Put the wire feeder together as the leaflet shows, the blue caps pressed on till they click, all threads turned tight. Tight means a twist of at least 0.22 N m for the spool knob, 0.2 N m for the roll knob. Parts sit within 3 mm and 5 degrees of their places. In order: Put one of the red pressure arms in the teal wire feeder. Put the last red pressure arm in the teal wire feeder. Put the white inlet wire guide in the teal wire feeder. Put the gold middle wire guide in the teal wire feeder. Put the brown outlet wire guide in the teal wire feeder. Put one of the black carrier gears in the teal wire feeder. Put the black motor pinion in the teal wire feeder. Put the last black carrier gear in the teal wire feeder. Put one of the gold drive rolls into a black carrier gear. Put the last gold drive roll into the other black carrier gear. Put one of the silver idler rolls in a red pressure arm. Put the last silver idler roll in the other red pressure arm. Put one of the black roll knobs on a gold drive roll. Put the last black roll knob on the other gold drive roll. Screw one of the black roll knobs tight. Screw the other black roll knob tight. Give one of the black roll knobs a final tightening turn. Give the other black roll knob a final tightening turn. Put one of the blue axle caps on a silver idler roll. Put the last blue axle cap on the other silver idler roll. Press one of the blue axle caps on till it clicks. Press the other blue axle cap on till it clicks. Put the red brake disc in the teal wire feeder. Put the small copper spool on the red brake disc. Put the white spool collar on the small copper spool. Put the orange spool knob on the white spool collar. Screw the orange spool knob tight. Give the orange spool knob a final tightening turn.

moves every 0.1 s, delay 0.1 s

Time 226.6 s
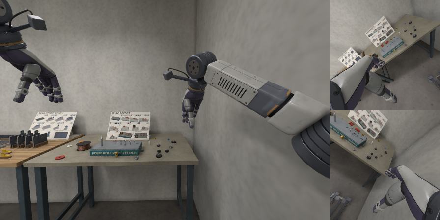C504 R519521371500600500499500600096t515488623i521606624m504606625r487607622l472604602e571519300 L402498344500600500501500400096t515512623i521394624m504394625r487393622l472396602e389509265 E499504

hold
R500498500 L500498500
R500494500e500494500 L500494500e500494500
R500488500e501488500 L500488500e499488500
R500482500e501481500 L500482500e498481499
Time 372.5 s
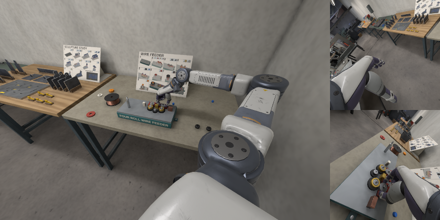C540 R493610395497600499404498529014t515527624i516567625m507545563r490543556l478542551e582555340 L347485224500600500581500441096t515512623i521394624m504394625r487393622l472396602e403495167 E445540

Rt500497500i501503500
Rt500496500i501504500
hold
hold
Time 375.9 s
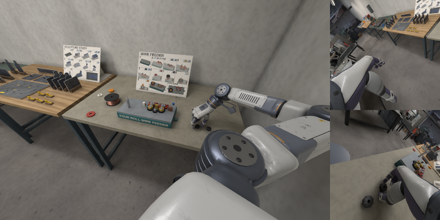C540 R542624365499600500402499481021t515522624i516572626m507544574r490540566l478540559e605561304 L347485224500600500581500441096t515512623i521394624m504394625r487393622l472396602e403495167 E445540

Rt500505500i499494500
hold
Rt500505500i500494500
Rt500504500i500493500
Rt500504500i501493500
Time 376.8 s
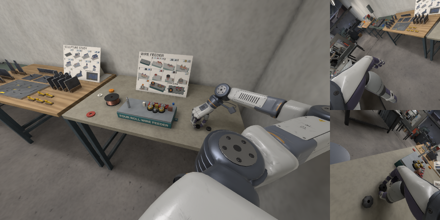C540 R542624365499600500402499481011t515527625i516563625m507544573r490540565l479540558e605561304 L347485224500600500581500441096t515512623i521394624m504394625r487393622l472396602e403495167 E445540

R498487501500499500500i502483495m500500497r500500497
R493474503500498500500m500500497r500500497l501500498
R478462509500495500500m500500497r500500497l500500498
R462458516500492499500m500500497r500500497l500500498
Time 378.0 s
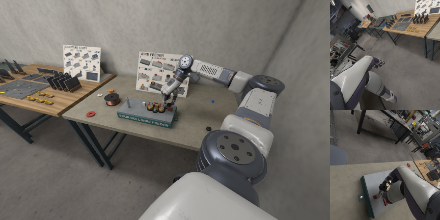C540 R499599384500600499411500454010t515529624i515563626m507545563r490541557l478541552e579556344 L347485224500600500581500441096t515512623i521394624m504394625r487393622l472396602e403495167 E445540

R485507507r500502499
R493507503
hold
hold
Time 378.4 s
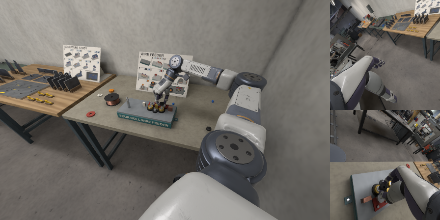C540 R491602387500600500412500452011t515529624i515563626m507545562r490543556l478542551e571557349 L347485224500600500581500441096t515512623i521394624m504394625r487393622l472396602e403495167 E445540

R500500500
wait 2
R500501500500500501500
R500504499502500502500
R500506499503500502500
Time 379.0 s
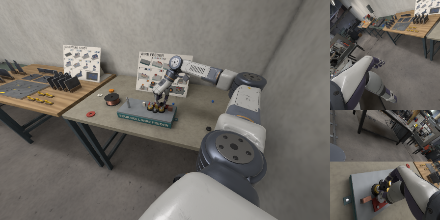C540 R491602387499600501412500452011t515529624i515563626m507545562r490543556l478542551e572557349 L347485224500600500581500441096t515512623i521394624m504394625r487393622l472396602e403495167 E445540

R500506499
R500505500
R500505500
R500506500
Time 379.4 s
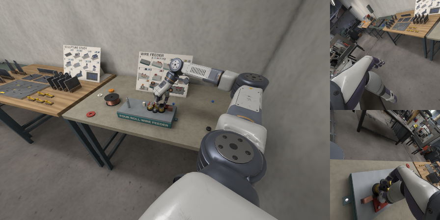C540 R491604387498600503412500452011t515529624i515563626m507545562r490543556l478542551e573557348 L347485224500600500581500441096t515512623i521394624m504394625r487393622l472396602e403495167 E445540

R500506500t500516496
R500505500
hold
hold
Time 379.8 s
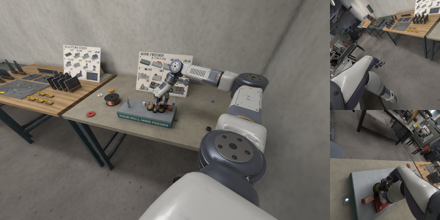C540 R491606387498600503412500452011t515528624i515563626m507545562r490543556l478542551e573557348 L347485224500600500581500441096t515512623i521394624m504394625r487393622l472396602e403495167 E445540

hold
R500502500499517501500
R500502500499534501500
R501501500499544501500e528500477 Le499500500
R501501501499546501500
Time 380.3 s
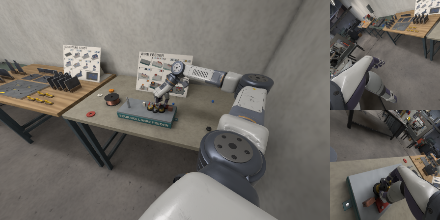C540 R491606387498600503402499478011t513528624i515563626m507545562r490543556l478542551e579556343 L347485224500600500581500441096t515512623i521394624m504394625r487393622l472396602e402496167 E446540

R501502501499546502500t504517495i503483494
R501502501499546502500
R501501500499545502500
R501501500499543502500e506498494
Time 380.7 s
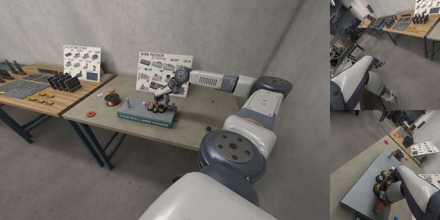C540 R491607387498600502405497530010t514529624i516563626m507545562r490543556l478542551e585556338 L347485224500600500581500441096t515512623i521394624m504394625r487393622l472396602e402496167 E446540

R500501500500530501500
hold
R500501500500504500500
hold
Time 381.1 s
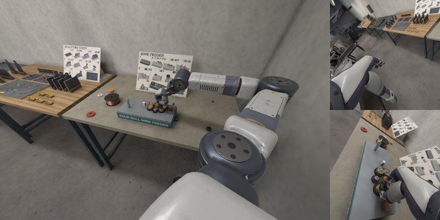C540 R491606387498600503425496566010t514529624i516564626m507545562r490543556l478542551e586555337 L347485224500600500581500441096t515512623i521394624m504394625r487393622l472396602e402496167 E445540

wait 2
Rt502509498i501490497
Rt500501500i500499500
Rt500498500i500502500
Rt500496500i500504500
Rt500495500i500506500m500499502r500499502l500499501
Rt501496500m500498507r500498504l501498503
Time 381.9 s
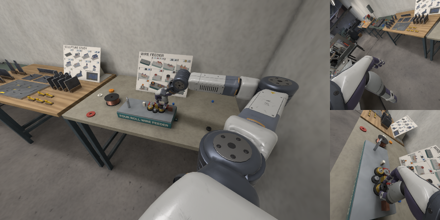C540 R491607387498600503425497566015t514526624i515567626m507545562r490543556l478542551e586555336 L347485224500600500581500441096t515512623i521394624m504394625r487393622l472396602e402496167 E445540

Rt501499500i500502499m500498507r500499503l501497504
Rt501500500m499499507r500499506l501499505
R502495500500499500500m499500505
R506486498500496500500l500500503
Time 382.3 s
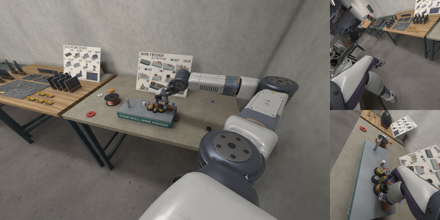C540 R491607387498600503425496566018t515524624i515570625m506543571r490541562l479539556e586555336 L347485224500600500581500441096t515512623i521394624m504394625r487393622l472396602e402496167 E445540

R518479494500490500500r500500502
R536481486499480499500m500501501r500500502l500500502
R552487480499471499500e530505461
R559495477499465499500r500499502e528514459
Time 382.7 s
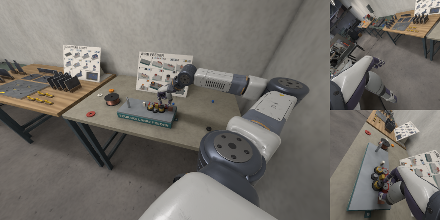C540 R498600385498600502417497556018t515524624i515571625m506543573r491541564l479539559e591554331 L347485224500600500581500441096t515512623i521394624m504394625r487393622l472396602e403496167 E446540

R560501476499461500500m500500501e522519464
R561506475499457499500e515517472
R563509475499455499500e511515477
R565513474499454499500
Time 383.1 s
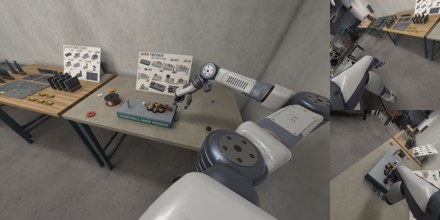C540 R524600374499600501400499501018t515524624i515571625m506543574r491540566l479539560e601561314 L347485224500600500581500441096t515512623i521394624m504394625r487393622l472396602e402495167 E445540

R565517474499456499500
R561521475499462498500
R551522479500470498500
R536521485499480498500
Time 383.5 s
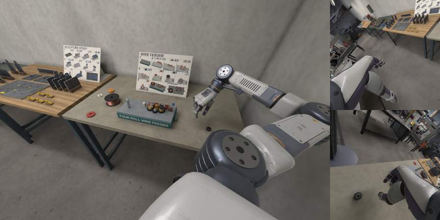C540 R548607364499600500414499449018t515524624i515571625m506543574r491540566l479539560e603563308 L347485224500600500581500441096t515512623i521394624m504394625r487393622l472396602e402496166 E445540

R523519491499488498500
R512515496e501503497
R506510498e500505499
R502505500500500500500
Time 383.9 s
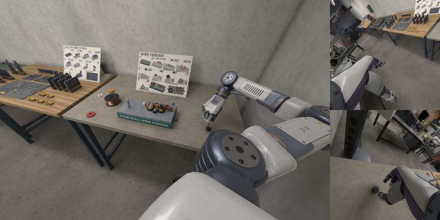C540 R556613361500600500422500437018t515524624i515571625m506543574r491540566l479539560e604564306 L347485224500600500581500441096t515512623i521394624m504394625r487393622l472396602e402496167 E445540

hold
hold
hold
hold
R500509499t500498500i499502500
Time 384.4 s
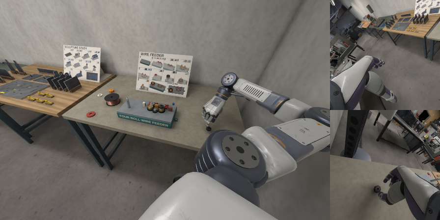C540 R556614361500600500422500437018t515524624i515571625m506543574r491540566l479539560e604564306 L347485224500600500581500441096t515512623i521394624m504394625r487393622l472396602e402496167 E445540

R500518499500501500500
R500523499i500501500
R500521500
R500516500
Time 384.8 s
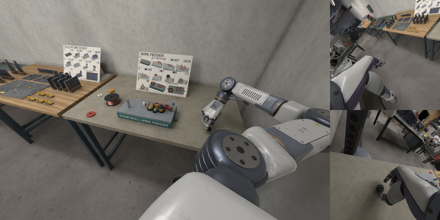C540 R556622360500600500422500438021t515522624i515572625m506543574r491540566l479539560e604565306 L347485224500600500581500441096t515512623i521394624m504394625r487393622l472396602e402496167 E445540

R500510500
R500505500
hold
hold
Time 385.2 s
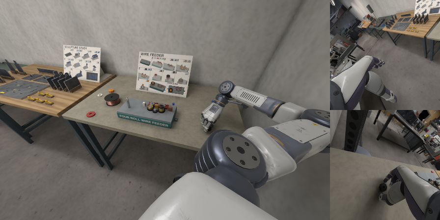C540 R556624361500600500422500438021t515522624i515572625m506543574r491540566l479539560e604566306 L347485224500600500581500441096t515512623i521394624m504394625r487393622l472396602e402496167 E445540

hold
Rt501504500i500497500
hold
Rt500504500i500497500
Rt500504500i500497500
Ri500497500
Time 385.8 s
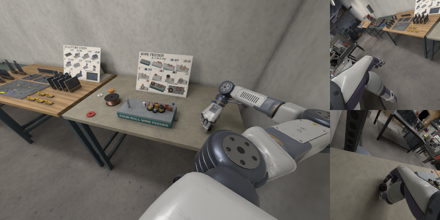C540 R556624361500600500422500438015t515527624i515569625m506543574r491540566l479539560e604566306 L347485224500600500581500441096t515512623i521394624m504394625r487393622l472396602e402496167 E445540

Rt500503500i500497500
Rt500503500i500497500
Rt500503500i500496500
Ri500498500
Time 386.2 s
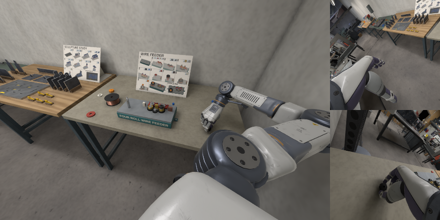C540 R556624361500600500422500438011t515529624i516567625m506543574r491540566l479539560e604566306 L347485224500600500581500441096t515512623i521394624m504394625r487393622l472396602e402496167 E445540

Rt501508498i501492498m500500498r500501498l500500498
Rt501515495i502486495m500500497r500500497
Rt501516495i502485495m500500497l501500497
R498493501t501516495i502484495m500500497r500500497
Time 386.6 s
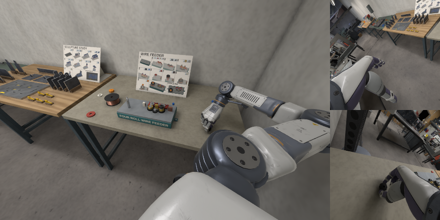C540 R556624360500600500422500438009t516531624i516565625m506544572r491540564l479539557e604566306 L347485224500600500581500441096t515512623i521394624m504394625r487393622l472396602e402496167 E445540

R495480502m500500497r500500497l501501498
R483468506m500500497l500500498
R466462513m500500497r499500497l500500498
R449462519e483495539
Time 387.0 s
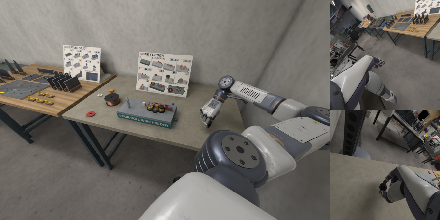C540 R550614363500600500422500438009t515531624i516565625m506544568r490540561l479540555e602564310 L347485224500600500581500441096t515512623i521394624m504394625r487393622l472396602e402496167 E445540

R439468523m500500497r500500497l500501498e478496545
R434474525e471494551
R432479526m500500497r500501498l500501498e466491552
R431483526e461490551
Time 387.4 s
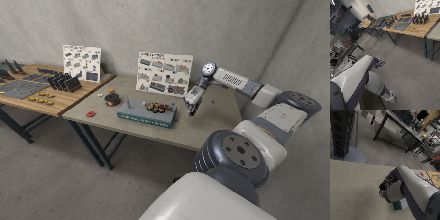C540 R525603373500600500422500437009t515531624i516565625m506544565r490540558l479541552e592561329 L347485224500600500581500441096t515512623i521394624m504394625r487393622l472396602e402496167 E445540

R430486526e456491548
R429490526m500501499r500501499l500501499
R429492527
R433497525
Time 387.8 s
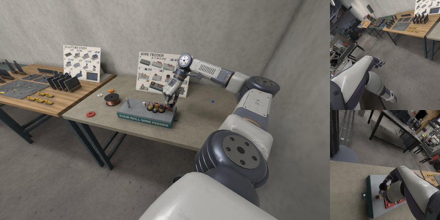C540 R498599383500600499422500437009t515531624i516565625m506544563r490541557l478542551e574557347 L347485224500600500581500441096t515512623i521394624m504394625r487393622l472396602e402496167 E445540

R437500524r499502499
R449505519
R463507514
R478509509
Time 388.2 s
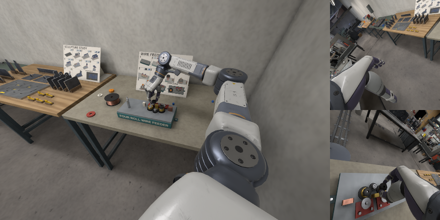C540 R477600391500600499422500437009t515531624i515565625m506545563r490543556l478542551e556555358 L347485224500600500581500441096t515512623i521394624m504394625r487393622l472396602e403496167 E445540

R489509505
R496507502
hold
hold
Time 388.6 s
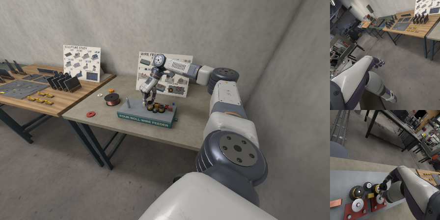C540 R474602392500600500422500438009t515531624i515565625m506545563r490543556l478542551e552556359 L347485224500600500581500441096t515512623i521394624m504394625r487393622l472396602e402496167 E445540

hold
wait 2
R501501500501500500500
R501503501503500500500
R501505501
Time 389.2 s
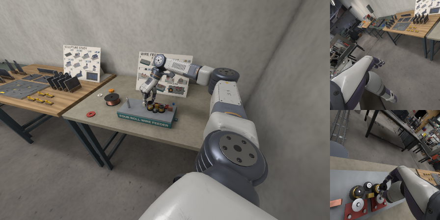C540 R474603393500600502422501438009t515531624i515565625m506545563r490543556l478542551e553556358 L347485224500600500581500441096t515512623i521394624m504394625r487393622l472396602e402496167 E445540

R501506500
R501506500
R500506500
R500506500
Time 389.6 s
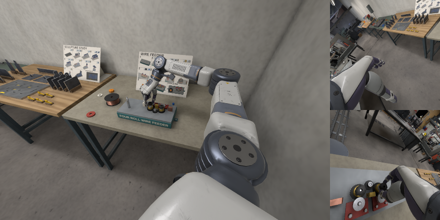C540 R475605393500600503422502438009t516531624i515565625m506545563r490543556l478542551e553556358 L347485224500600500581500441096t515512623i521394624m504394625r487393622l472396602e402496167 E445540

R500506500
R500504500
hold
hold
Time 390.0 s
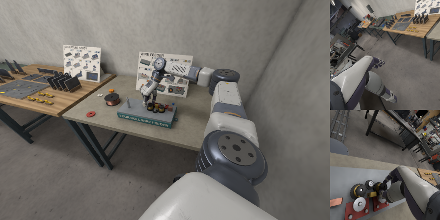C540 R475606393500600503422501438009t515531624i515565625m506545563r490543556l478542551e553557358 L347485224500600500581500441096t515512623i521394624m504394625r487393622l472396602e402496167 E445540

R501502501500517501500
R501502501500534501500
R501501500500545501500
R501501501500546501500
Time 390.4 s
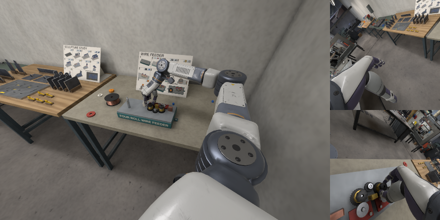C540 R475606393500600503405501469009t515531624i516565625m506545563r490543556l478542551e562557355 L347485224500600500581500441096t515512623i521394624m504394625r487393622l472396602e402496167 E446540

R501502501500546502500
R501502501500546502500
R501501501500546502500
R501501502500543502500
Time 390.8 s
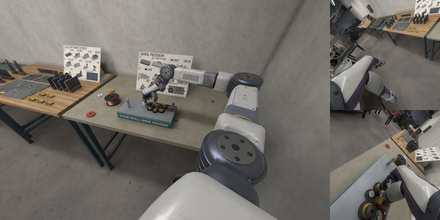C540 R475606393500600502404499528009t515531624i516566625m506545563r490543556l478542551e571557350 L347485224500600500581500441096t515512623i521394624m504394625r487393622l472396602e402496167 E445540

R500501502501529502500
R500501502501514501500
hold
hold
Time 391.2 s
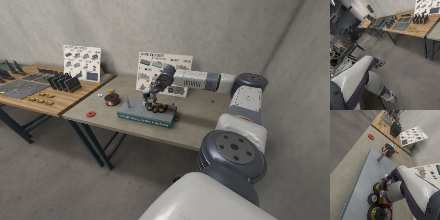C540 R475606393499600503415498552009t516531624i516565625m506545563r490543556l478542551e572557349 L347485224500600500581500441096t515512623i521394624m504394625r487393622l472396602e402496167 E445540

hold
R500501501
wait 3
Rt500510498i501491498
Rt500502500i500498500
Rt500498500i500502500
R500501501t500497500i500503500
hold
hold
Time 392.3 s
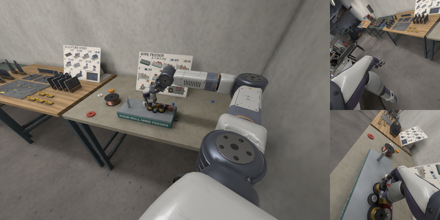C540 R475607393499600503415498552014t516527624i516568625m506545563r490543556l478542551e573557348 L347485224500600500581500441096t515512623i521394624m504394625r487393622l472396602e402496167 E445540

Rt500498500m500499502r500499502l500499501
Rt500497500m500499506r500498504l501498503
R501496499501499502500i500501500m500498507r500499503l501498506
R503487498503498507500m500499507r500499506l500500504
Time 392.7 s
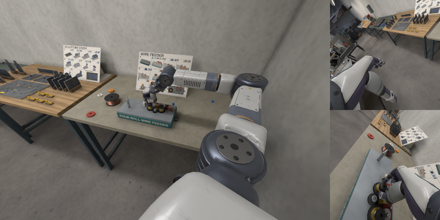C540 R475606393499600504415497552016t515525624i516569625m506543568r490541559l478540554e573557348 L347485224500600500581500441096t515512623i521394624m504394625r487393622l472396602e402496167 E445540

R506481495506496513500m500500505l500500502
R509483490508494518500r500499505l500500502
R510491487508494518500r500500502
R508499488506496513500m500501502r500500502
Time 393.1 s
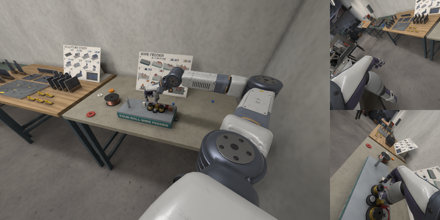C540 R476601390481598511414478546017t515524624i516570625m506543573r490540565l478540557e580557342 L347485224500600500581500441096t515512623i521394624m504394625r487393622l472396602e402496167 E446540

R505505492503498507500l501500501
R502507496501499503500
R501506499
Rl500499501
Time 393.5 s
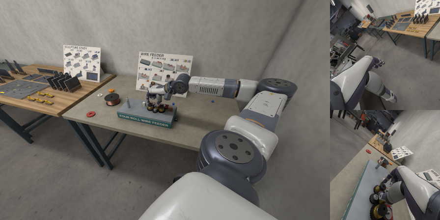C540 R478602388471595515415468542018t515524624i516570625m506544574r490540566l479540558e586556336 L347485224500600500581500441096t515512623i521394624m504394625r487393622l472396602e402496167 E446540

hold
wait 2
Rt502500500i499503500
Rt522508500i500512501m499499510r500499504l501500501
Rt544530489i501540494m498519539r499504528l500500512
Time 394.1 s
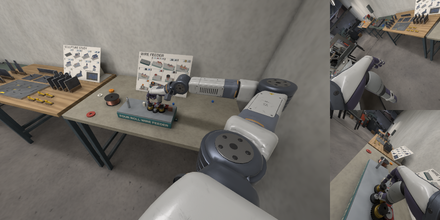C540 R478602388472595515415468542018t517524624i515572625m506544575r490540566l478539559e586556336 L347485224500600500581500441096t515512623i521394624m504394625r487393622l472396602e402496167 E445540

Rt548549472i504560480m496568548r495541552l494515536
Rt527560458i509552476m498599520r493594534l484556540
Rt498553459i509530481m500588486r494596501l479577515
Rt486533475i507510492r497556483l486561492
